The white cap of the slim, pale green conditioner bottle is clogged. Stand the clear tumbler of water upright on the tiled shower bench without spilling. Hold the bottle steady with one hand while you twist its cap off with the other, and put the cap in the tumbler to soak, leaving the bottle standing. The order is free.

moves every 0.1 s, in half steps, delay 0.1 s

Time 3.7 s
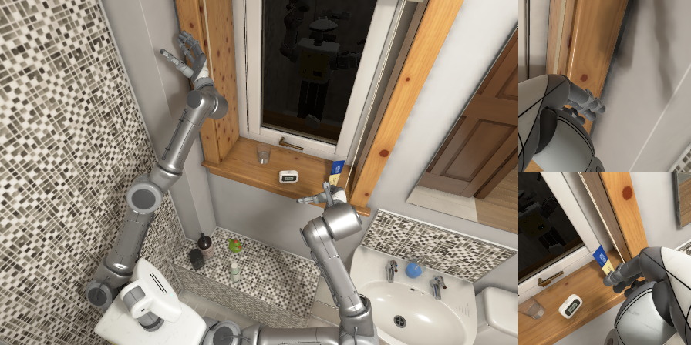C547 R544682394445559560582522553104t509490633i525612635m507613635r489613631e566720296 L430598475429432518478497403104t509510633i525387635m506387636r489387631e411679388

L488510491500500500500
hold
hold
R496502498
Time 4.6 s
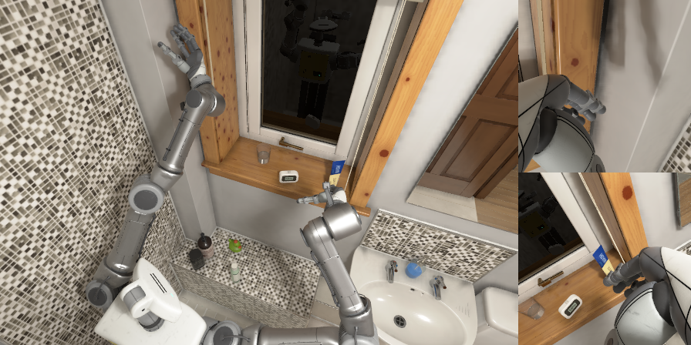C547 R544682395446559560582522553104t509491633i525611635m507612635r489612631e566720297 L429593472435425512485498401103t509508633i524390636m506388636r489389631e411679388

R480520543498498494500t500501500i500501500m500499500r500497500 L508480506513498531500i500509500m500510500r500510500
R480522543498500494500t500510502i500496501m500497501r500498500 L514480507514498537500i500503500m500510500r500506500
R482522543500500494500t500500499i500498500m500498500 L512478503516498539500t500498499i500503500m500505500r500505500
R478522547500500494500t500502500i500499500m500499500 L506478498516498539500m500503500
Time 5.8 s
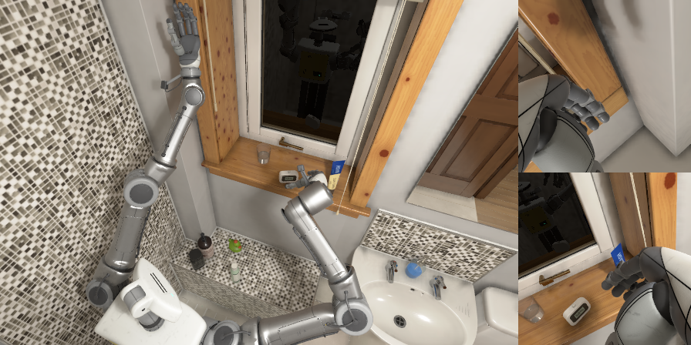C547 R535694419451566557583514554092t510497634i525605636m506605635r489606631e565721317 L436577474483402488485514402072t511493634i524404636m506404636r489404631e404680394

R489514522500500498500 L500516502503500514500e521520513
R491512520500500496500 L486510497506498510500e528514497
R489508516 L476504493508496508500e526512493
R487508515500500498500 L477500487508498508500e522512499
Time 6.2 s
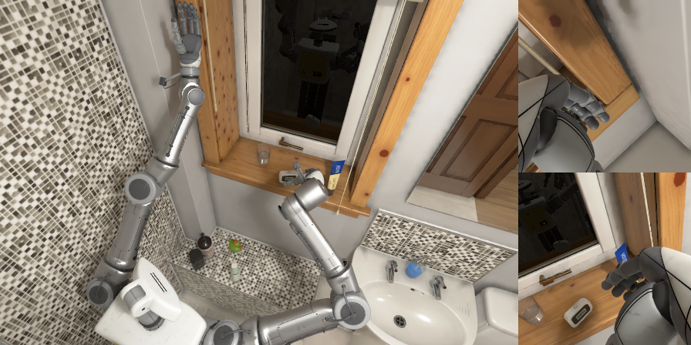C547 R534696424453568557583513554093t510496634i525605636m506605635r489606631e565722320 L439578477492401486483515403073t511493634i524404636m506404635r489404631e407684397

R487510519500498498500 L479498485508498510500e518518509
R489510522500500496500 L483500487508498510500e511522519
R487514527500500496500 L495504486507498516500e513534529
R482520537498500494500 L493512484507496524500e522554541
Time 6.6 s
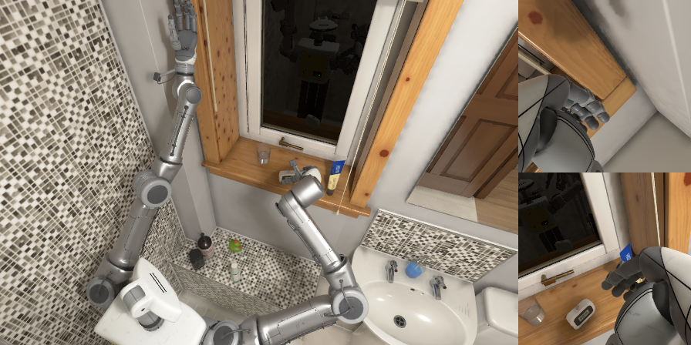C547 R533698428454569556583511555093t510496634i525605636m506605635r489606631e564722324 L437575477499402481484519403073t511493634i524404636m506404635r489404631e410687399

R480524549498498494500 L489520481505492528500
R475528559498498492500 L495530480503486530500
R471530563500498492500 L507532472501480532500
R471530563500500490500 L513532467499478532500
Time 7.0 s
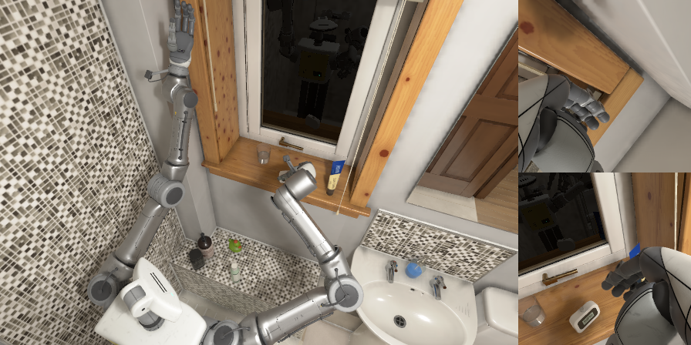C547 R529702438456571555583508556093t510496634i525605636m506605635r489606631e562723333 L438577476519404479485518403073t511493634i524404636m506404635r489404631e417703410

R473530561500500490500 L518528461501480530500
R473530563498500490500 L522528461505486528500
R473530565498498492500e465496561 L524528465509490528500e479516521
R471530569500498492500e463496558 L523528469511494529500
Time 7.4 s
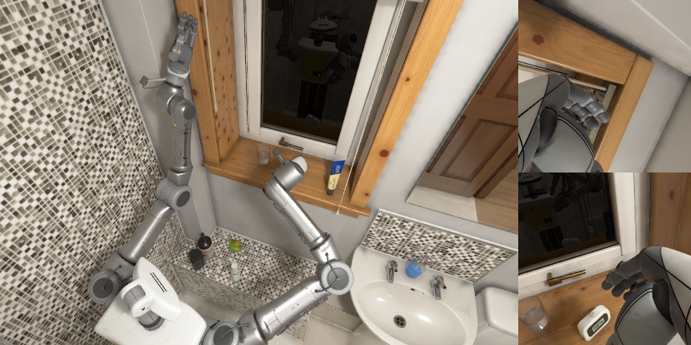C547 R525709452461575553583503556093t510496634i525605636m506605635r489606631e557724345 L444584469542411484495515401073t511493634i524404636m506404635r489404631e419715416

R471530567500500490500 L525524467515498527500
R473532565500500490500 L523524467517500525500
R473532565500500490500 L525526469521502525500
R473532565500498492500 L525526471523504523500
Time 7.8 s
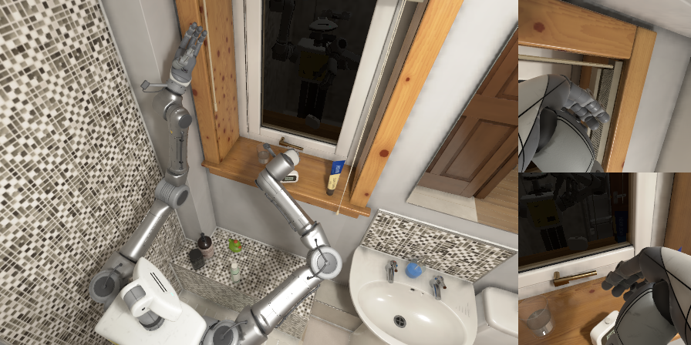C547 R519715466465578552582499557093t510496634i525605636m506605635r489606631e551725356 L451589463559422478494523403073t511493634i524404636m506404635r489404631e414721422

R473532565500498492500 L523526471523506519500
R473530565500500490500 L523528473523508515500
R473530563498500490500 L525530473525508513500
R473530563500500490500 L523532475526508509500
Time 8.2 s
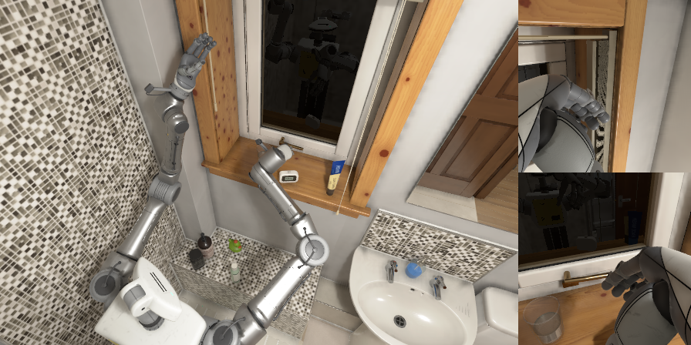C547 R515722480469581551581494558093t510496634i525605636m506606635r489606631e543728367 L458595457567435465486536408073t511493634i524404636m506404635r489404631e405724428

R473530561500500492500e442496547 L521532477526510505500
R478526551500500494500 L519532481524512501500
R482520541500500494500 L515532483522512497500
R484518535502500494500 L511534486518510495500
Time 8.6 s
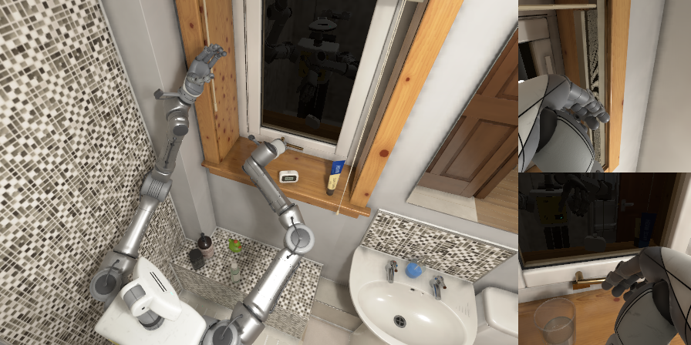C547 R510728493474583549580490559093t510496634i525605636m506606635r489606631e533728376 L465602453567446449478551417073t511493634i524404636m506404635r489404631e395725432

R487516533502500494500 L505534486518512493500
R489518534500500494500 L501532488516512493500
R489518532 L498530492512512491500
R491512520500500498500 L494518496
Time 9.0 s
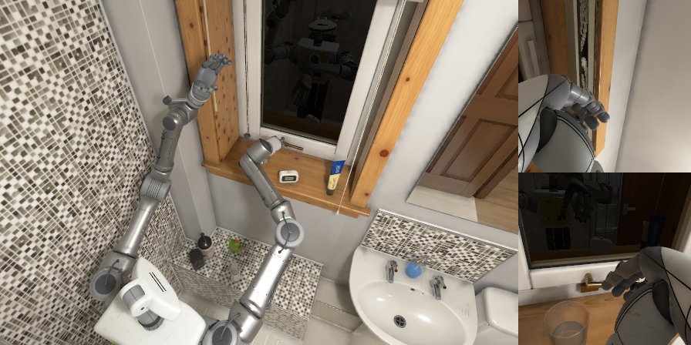C547 R507731501477584549579487559093t510496634i525605636m506606635r489606631e525730382 L467610450560451437473562426073t511493634i524404636m506404635r489404631e396729432

L492508498504502496500
R498500494502500498500
R498500494 L494498492500500500500
R500502496 L498500494
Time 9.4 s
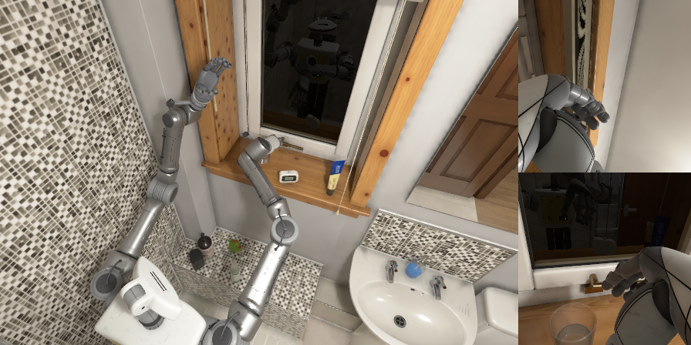C547 R506732504478584549579486560093t510496634i525605636m506605635r489606631e522730383 L467612450556451433473566430073t511493634i524404636m506404635r489404631e401731432

hold
hold
hold
R498502494 L494502492
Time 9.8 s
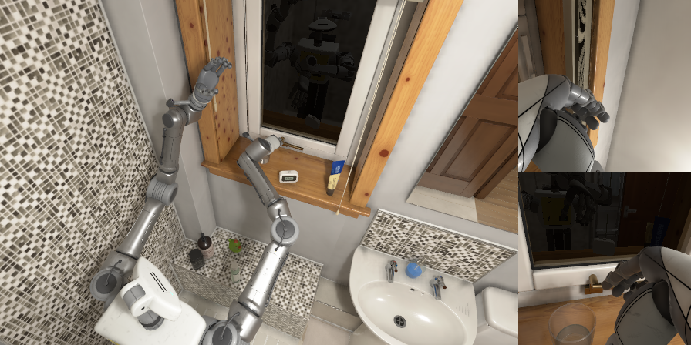C547 R506733505478584549579486560093t510496634i525605636m506605635r489606631e522730384 L467612450556451433473565429073t511493634i524404636m506404635r489404631e400731432

R498502492 L492502490
R498502492 L492502490
hold
hold
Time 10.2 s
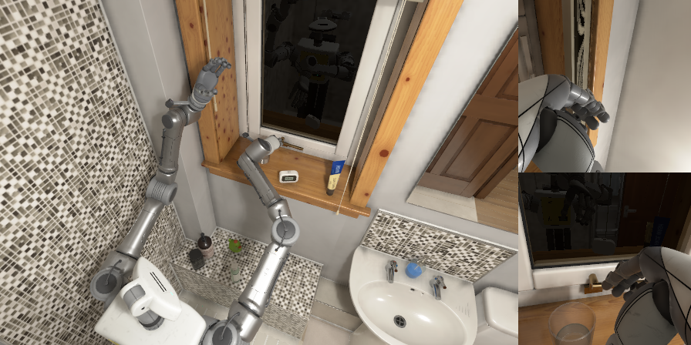C547 R506733504478584549579486560093t510496634i525605636m506605635r489606631e522730383 L466612450556451433473565429073t511493634i524404636m506404635r489404631e400732432

hold
R495508514 L492528502498506496500
R495516534 L486556507494514492500e514544505
R489528558 L479580517490520490500
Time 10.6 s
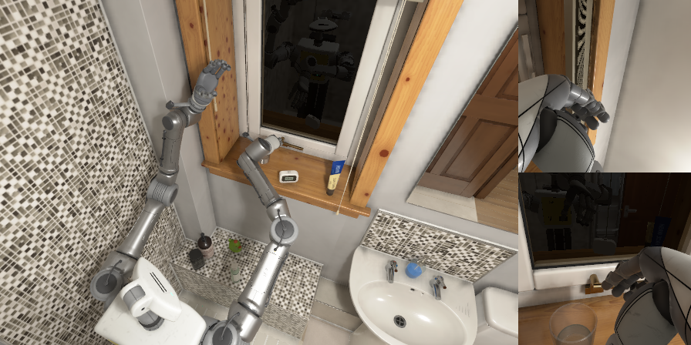C547 R506733506478584549579486560093t510496634i525605636m506605635r489606631e521731384 L466615450553450432472565430073t511493634i524404636m506404635r489404631e400734433

R489532568500500500500 L475584517488520489500
R490528548 L479568511490516492500
R493520518 L484544501494510494500
R498516502 L490530494496508496500
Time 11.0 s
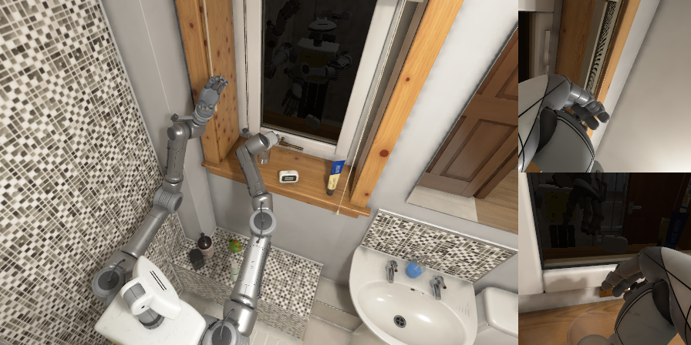C547 R504739519477585548579487560093t510496634i525605636m506606635r489606631e503732392 L461629454542441431468562428073t511493634i524404636m506404635r489404631e401751435

R498524500 L494530494496508496500
R492542504496500500500e413490512 L494532502496506496500
R494532504498500500500e412480508 L492536506496506496500
R498508498506502498500e486470497 L484548509492510496500
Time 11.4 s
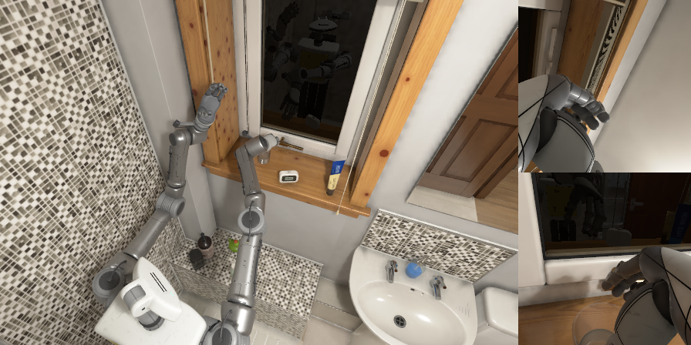C547 R504746522477586546578488561093t510496634i525605636m506606635r489606631e493733395 L460635454537438431466560428073t511493634i524404636m506404635r489404631e402758435

R501528488e557476484 L480564505488512493500
R507552480t501504500i500498500m500497500r500497500 L486576505486514493500
R507548484t501507500i500495500m500494500r500493500 L486584507484514493500
R501534488t501509500i500492500m500491500r500491500 L477590511482514491500
